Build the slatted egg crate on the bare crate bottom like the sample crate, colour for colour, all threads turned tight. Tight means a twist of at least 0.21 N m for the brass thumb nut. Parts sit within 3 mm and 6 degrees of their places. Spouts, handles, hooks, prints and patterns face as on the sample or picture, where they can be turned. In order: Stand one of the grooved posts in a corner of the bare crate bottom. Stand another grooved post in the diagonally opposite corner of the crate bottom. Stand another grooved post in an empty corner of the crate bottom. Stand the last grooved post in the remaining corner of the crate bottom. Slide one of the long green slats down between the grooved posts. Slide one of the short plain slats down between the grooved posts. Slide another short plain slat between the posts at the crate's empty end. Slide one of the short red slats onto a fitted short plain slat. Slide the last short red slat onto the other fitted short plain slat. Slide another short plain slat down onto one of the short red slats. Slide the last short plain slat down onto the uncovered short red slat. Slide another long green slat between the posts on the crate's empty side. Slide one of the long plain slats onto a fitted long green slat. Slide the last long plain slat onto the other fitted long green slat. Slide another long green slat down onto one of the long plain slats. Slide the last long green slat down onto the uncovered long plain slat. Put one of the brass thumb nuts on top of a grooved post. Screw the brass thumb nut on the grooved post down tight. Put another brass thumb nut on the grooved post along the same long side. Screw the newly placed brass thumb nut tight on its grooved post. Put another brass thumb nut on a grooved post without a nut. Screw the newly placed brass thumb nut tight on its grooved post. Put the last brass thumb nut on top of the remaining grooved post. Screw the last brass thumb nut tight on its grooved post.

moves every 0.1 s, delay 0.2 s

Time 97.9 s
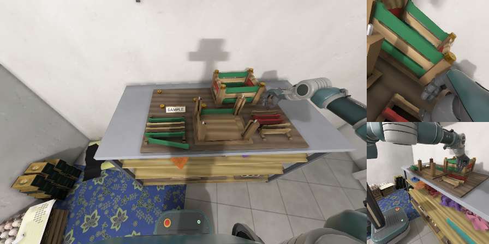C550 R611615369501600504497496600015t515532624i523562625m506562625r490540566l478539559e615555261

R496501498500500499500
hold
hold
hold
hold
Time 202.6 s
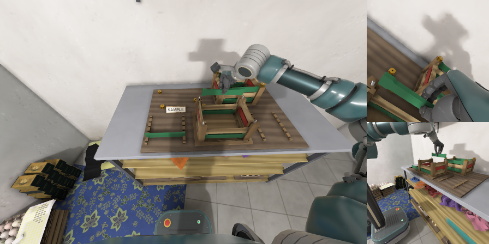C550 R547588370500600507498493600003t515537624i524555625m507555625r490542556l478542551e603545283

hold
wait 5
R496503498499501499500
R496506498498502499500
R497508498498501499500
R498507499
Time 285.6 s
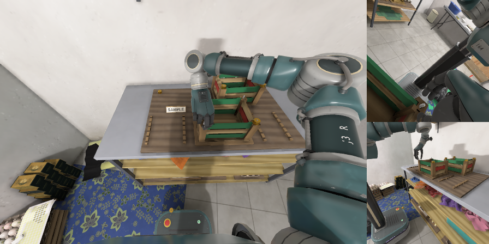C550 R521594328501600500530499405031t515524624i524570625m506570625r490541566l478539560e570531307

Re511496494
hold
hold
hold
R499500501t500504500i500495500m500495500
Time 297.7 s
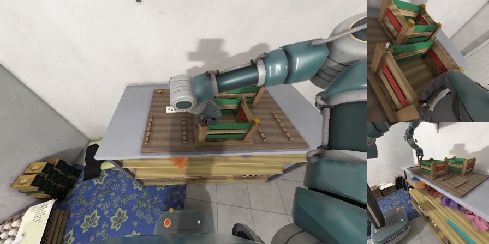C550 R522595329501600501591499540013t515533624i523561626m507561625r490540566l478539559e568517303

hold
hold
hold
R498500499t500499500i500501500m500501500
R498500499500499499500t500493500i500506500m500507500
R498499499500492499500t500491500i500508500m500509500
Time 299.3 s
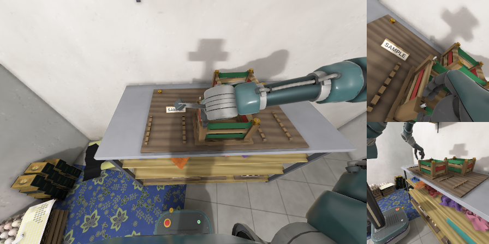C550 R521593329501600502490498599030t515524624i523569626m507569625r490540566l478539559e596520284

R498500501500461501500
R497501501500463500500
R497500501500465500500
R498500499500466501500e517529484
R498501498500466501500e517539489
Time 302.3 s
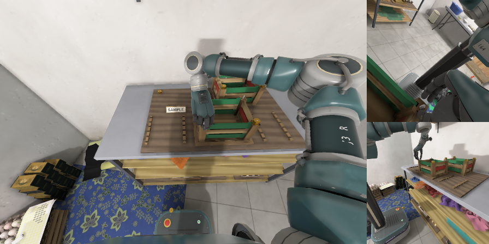C550 R521595327501600500520500402018t515529624i523562626m507563625r490540566l478539559e573535307

R499500500500521500500t500504499i500497499m500498499
R499501499500527500500t500501500i501500500m499500500
R499501499500534500500m499500500e533504481
R499500499500540500500i500501500m500501500
R499500499500545500500t500501500e542501470
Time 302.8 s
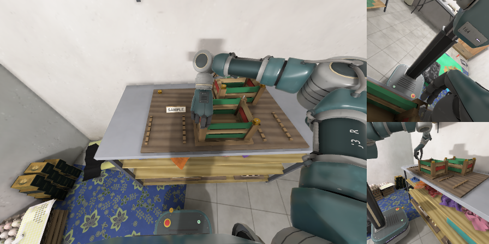C551 R521595327502600500477501403013t515532624i524560626m506561625r490540566l478539559e580535303

R499500499500548501500
R498500499500550501500
R498500499500550501500e543503458
R498500499500550501500
R498500499501550501500e535497455
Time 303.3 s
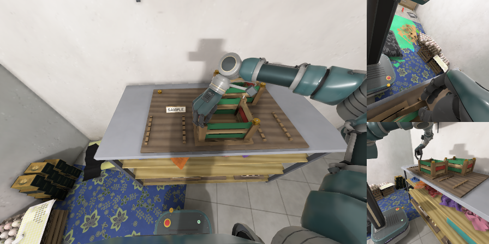C550 R521595327501600499410500456013t515533624i524560625m506561625r490540566l478539559e597534289

R498500499500547500500
R498500499500543500500
R497500500500540501500
R497500500501537501500
R498501500500535500500
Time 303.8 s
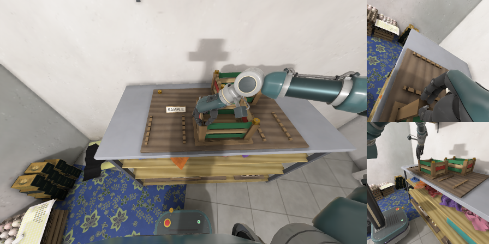C550 R521594328499600501407499538013t515533624i524560625m506561625r490540566l478539559e606529275

R499502499500535499500e512512485
R499502499500537499500e512525491
R499501500500539500500e509529497
R499501500500542500500
R498501499500546499500
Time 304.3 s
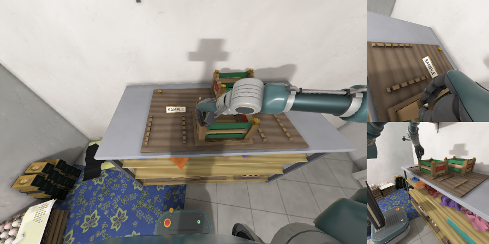C550 R521594328500600502451498587013t515533624i524560625m506561625r490540566l478539559e605532277

R497501499499549499500
R497501499499550500500
R498501500499549500500e473490521
R498501499499547499500
R499501499499542499500e482496512
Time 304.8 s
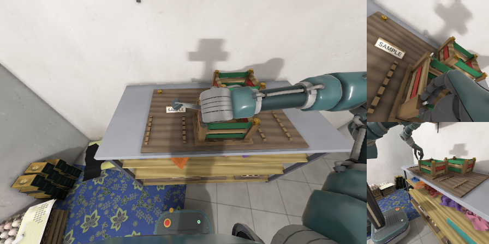C550 R521594328500600501536499593013t515533624i524560625m506561625r490540566l478539559e587527296

R499502499499536500500e489490504
R499501500499528500500e493484498
R498500500500521500500e499484494
R498500500500513500500
hold
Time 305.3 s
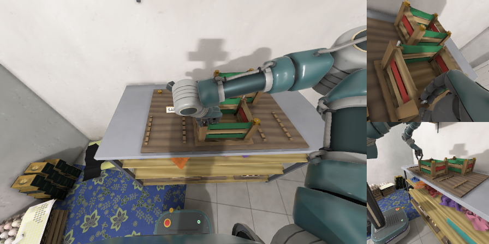C550 R521594328501600501583499556013t515533624i524561625m506561625r490540566l478539559e572520303

hold
R499501499
hold
R499500500t500495500i500505500m500504500
R499500504t500491500i500509500m500508500
R499499506500498499500e519499490
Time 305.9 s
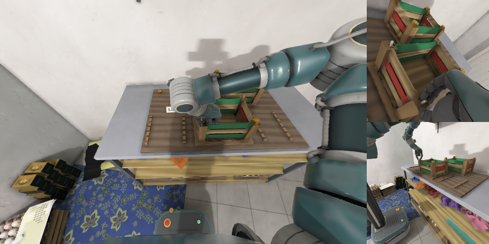C550 R521594328501600501585499552013t515533624i524561625m506561625r490540566l478539559e571520303

R499500504500490499500e523498487
R498499500500481500500
R499499498500470500500
R499500499501461499500e550505470
R499500500501454499500
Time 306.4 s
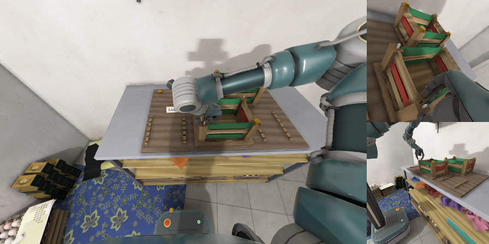C550 R521594329501600500573499568030t515524624i524569625m506569625r490540566l478539559e576519300

R499499500501450500500e565515452
R499500500501448500500
R498499501502449501500
R498500501501454501500e549523449
R498500501500458500500e536513456
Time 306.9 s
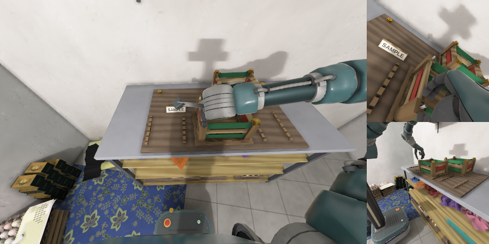C550 R521594330501600502493498600030t515524624i524569625m506569625r490540566l478539559e598524284

R497500501500461500500
R497501500500464501500
R499502499500466500500
R499502499499467499500e516526487
R499502499499467499500
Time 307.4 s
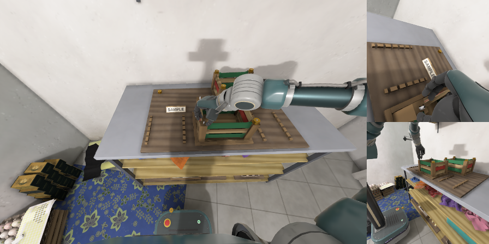C550 R521594330500600502427499568030t515524624i524569625m506569625r490540566l478539559e606527275

R499503498499471499500
R498502498500478499500
R498501498500487499500
hold
R499501499500499500500
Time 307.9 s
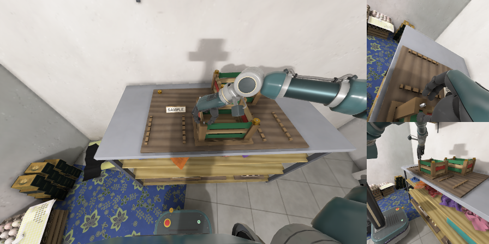C550 R521595329501600500403501525030t515524624i524569625m506569625r490540566l478539559e605533278

hold
hold
R498501498t500501500i500499500
R498501496500500499500t500506500i500494500m500494500
Rt500512500i500488500m500489500
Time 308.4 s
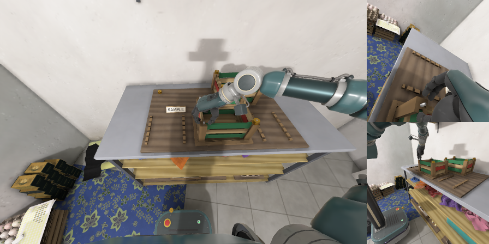C550 R521595329501600500403501523030t515524624i524569625m506569625r490540566l478539559e605534278

Rt500509500i500491500m500492500
R498500499500505500500t500509498i499496499m500497499r500500499l501500499
R498500499500512500500t500499500i500498500m500499500r499500500l501500500
R498500499500518500500t500501500i500498500m500499500e514502479
R497500499501523500500t501513496i499492498m499492498r500500498l500500499
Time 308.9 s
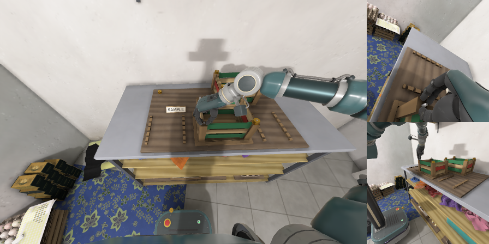C550 R521595329501600500404501528009t515536623i523559625m506561625r490540566l479539559e606533277

R497501499501529500500t500500501i500499500m500499500r500500501l500500501
R498501499500534500500t500503499i500498499m500499499r501500500l500499500
R497500500500537500500t501512495i499495498m500496498r500500498l500500499e511510487
R497501500500539500500t503522491i498489496m499490496l501500497e508517494
R498501500500539500500t502518493i499492497m500492497r500500497
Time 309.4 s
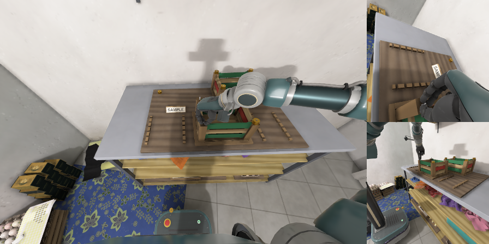C550 R521595329501600501430500571003t515538623i523555624m506557624r490540566l479539559e606530276

R498500501500538500500t502511496i500497499m500498499r500500497l501501497
R497500502500535499500t501505498i500501501m500503502r500500497
R497501502500531499500t501501500i500503502m500505503r500500497l500500498
R498501502500524499500t501499500i501505502m500505503r500500497l500500498
R499501501499518499500t501498501i501505502m501505502l500500498
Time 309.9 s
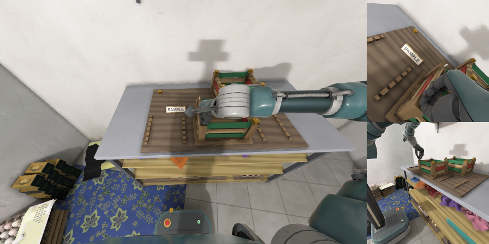C550 R521594329501600501490499599000t514542622i522549622m506551622r490540561l479540555e598530287

R499501500499511500500t501498500i501504501r500501499l500501499
Rt500498501r499502500l500501500
Rt500497501i501504501m500501501r500500507l500499506
R499501499500500499500
Rt500499501r500499505
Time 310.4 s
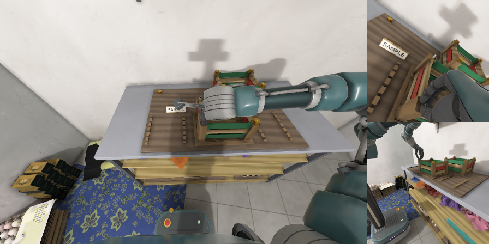C550 R521594329500600501513499599003t515537624i523554625m507557625r490541559l479541553e594529290

Rr500500502
R497500500l500500501e516502484
R496499503
R495498504
R496496503
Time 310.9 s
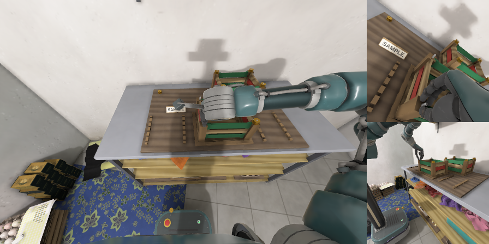C550 R521594329501600501513499599006t515536625i524557625m506557625r490540566l478539559e593528291

R498493502t500501499
R499491500t500502499
R500492498
R500493496
R499496496
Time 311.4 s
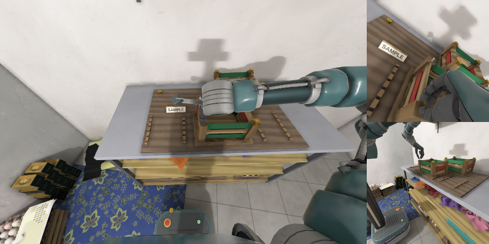C550 R521591330501600501513499599006t515536624i524557625m506557625r490540566l478539560e593526290

hold
hold
hold
hold
R500500498t500496500i500504500m500504500
R500500497t500490500i500509500m500510500
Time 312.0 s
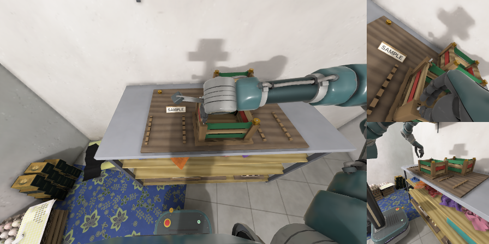C550 R521589329501600501513499599006t515537624i524557625m506557625r490540566l478539560e593525290

Rt500488500i500511500m500512500
hold
hold
hold
R499502500
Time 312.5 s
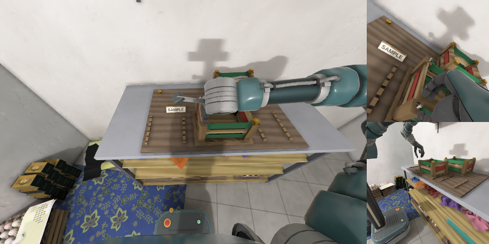C550 R521589329501600501513499599030t515525624i524569626m506570625r490540566l478539560e594526289

R499503499
R499505499
R498506499
R498508500
R498509499
R498508499
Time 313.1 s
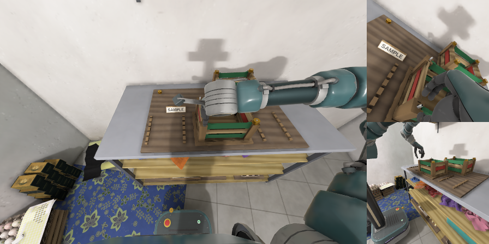C550 R521591329501600501513499599030t515524624i524569626m506570625r490540566l478539560e594527290

R498507499
hold
hold
hold
R498500500500495500500
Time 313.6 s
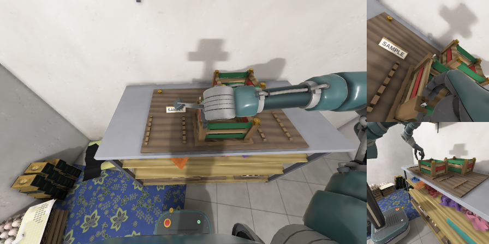C550 R521595329501600501513499599030t515524624i524569626m506570625r490540566l478539560e594529290

R497499500500490500500
R498499500500485500500e528508471
R498500500500482500500
R498501499500483500500
R499502499499487500500
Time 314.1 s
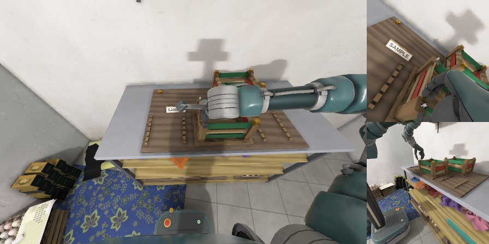C550 R521594329501600501496499600030t515524624i524569626m506570625r490540566l478539560e598529286

R498502500499493500500
R498501500
hold
R498500499500500500500
Rt500502500i500497500m500497500
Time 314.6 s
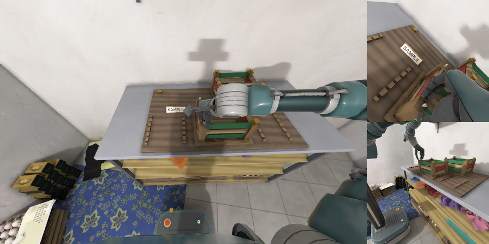C550 R521595329501600500480500598030t515524624i524569626m506570625r490540566l478539560e601531284

Rt500508500i500491500m500491500
R498501499t500512500i500489500m500488500
Rt500508499i499496499m500496499l501500499
R498501499500501500500t500499500i499498500m500498500l501500500
R498501499501506500500t500502500i500498500m500498500
R498500499501513500500t501508498i499494499m500494499r500500499l500500499
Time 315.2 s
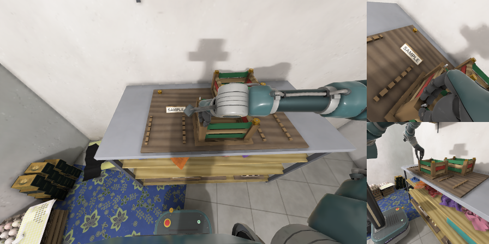C550 R521595329501600500480500598011t515534624i524560625m506560625r490540566l479539559e601531284

R498500499500521500500t502523492i498488496m499489495r500500497l500500498e500499498
R498501499500527500500t500501500i500499500m500499500r499500500l500500501
R498501500500530500500t500504499i500498500m500498500r499500500l500501500
R498500501500531500500t501509496i500497499m500497499r500501498l500501498
R498501501499526499500t501510496m500496498r500500497e494499505
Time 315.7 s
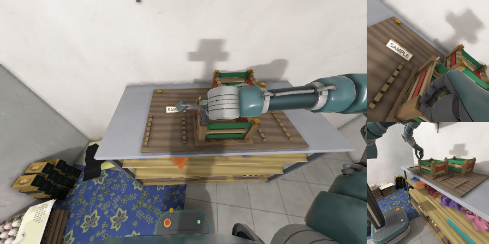C550 R521594329500600501514499599000t515540623i523554624m506554623r490540565l479539559e592528292

R498500500499519499500t499495502i501505501m500504501r500500502l500499501
R499500501500510500500t499493503i501507502m500507503r500500502l500500502
Rt499492503i501508502m500507503r500500502l500500502
Rt500497501i500502501m500503502r500500501l500500501
Rt501500500m500499500
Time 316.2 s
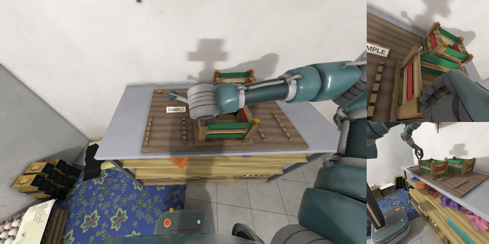C550 R521595329500600500547500588006t515536624i524557625m506557625r490540565l478539559e585527297

Rt501502500
Rt500499500i500502500m500501499
R498500500t500493500i500508500m500508500l501500500
R497500500t500488500i500511500m500512500
Ri500509500
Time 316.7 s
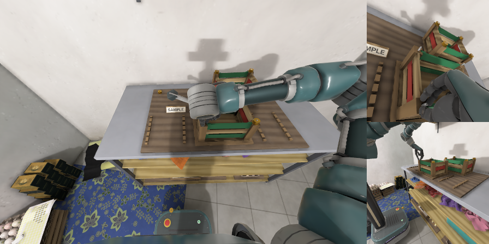C550 R521595329500600500547500588009t515535625i524559626m506559625r490540566l478539559e585526298

R498500499
R499500499500493499500
R499499499500484499500
R499499499500476500500
R499500499500473501500e543510463
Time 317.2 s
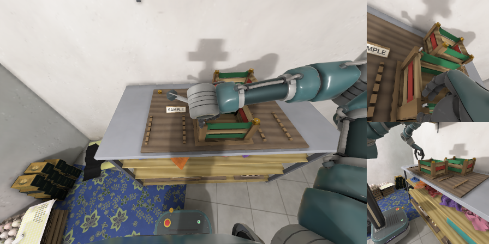C550 R521594329501600500540499592031t515524625i524569626m506570625r490540566l479539559e587527296

R499501500501476500500
R497502500501481500500
R497502500500490500500
hold
hold
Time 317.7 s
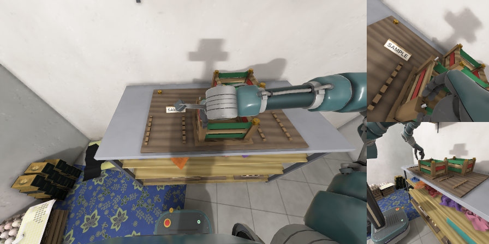C550 R521595329501600501500499600031t515524625i524569626m506570625r490540566l479539559e596529288

R499501499499500500500t500505500i500497500m500497500
R500501498t500510500i500491500m500491500
Rt500508500i500493500m500493500
R498500499500501500500t501511497i499495498m500495498r500500499l500500499
R498500500500507500500t500502500i500497500m500498500r500500501l500499500
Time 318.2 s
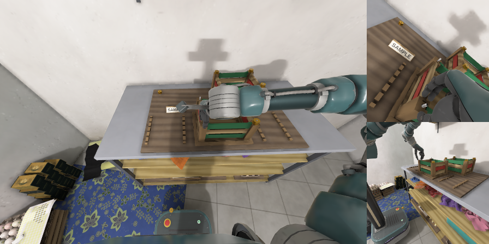C550 R521595329501600500499500600020t515530625i524564626m506565626r490540566l479539559e597529288

R498500500500514500500t500503499i500498500m500498500r500500501l500500501
R498501499500521500500t501513495i499492498m500493497r500500499l500500499
R498501499500527500500t499500500i500498500m500499500r500501500l500501500e494499504
R498501499500530499500t500502500i500498500m500498500r500500499
R498500500500530499500t501512495i499495498m500495498r500500498l500500499
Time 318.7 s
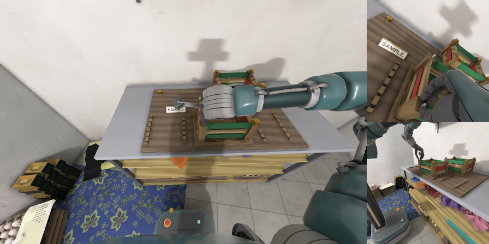C550 R521595329500600500523500597002t516540622i523557624m506558623r490540566l479539559e589528294

R498501500500525500500t504527487i498486494m499487493r500500497l501500497
R499501500500518500500t503525488m499488494r500500497
R500500501500510500500t502517493i499495498m500495498r500500497l501501497e511500492
Rt502511496i499498500m500501502r500500497
Rt502508497i500499500l500500498
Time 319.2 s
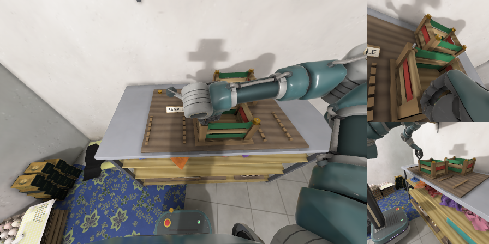C550 R521595328500600500563500578000t515546620i523549622m505548619r490540563l479539557e580527301

R500500502t501505499i500500501m500503503r500500497l500500498
Rt500501500i501503501m501505503l500500498
R500499504t500499501i501504502m501505503r500501497l500501498
R500499506t500498501i501505502m501505502r500501499
R499497506t500499500r500502500l500501500
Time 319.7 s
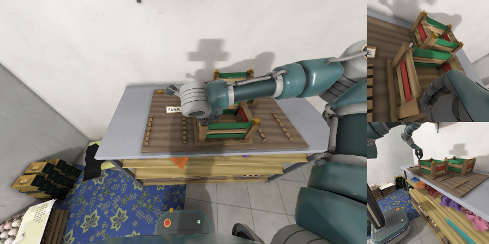C550 R521595329500600500564500577000t515543623i523551623m506551623r490540559l479540553e580526301

R499495505t501500500i500502501m500502501r500501502l500500502
R499492502t500498500i500503501m500503501r500499508l501498507
R500491498m500502501
R499492496
R498494496
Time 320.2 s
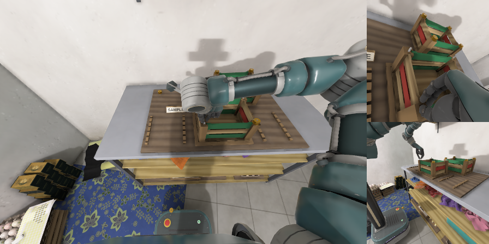C550 R521592331500600500564500577004t516537624i523556625m506557625r491541563l479540557e580525300

R497497497500500499500
hold
hold
R499500500
Rt500498500i500503500m500503500
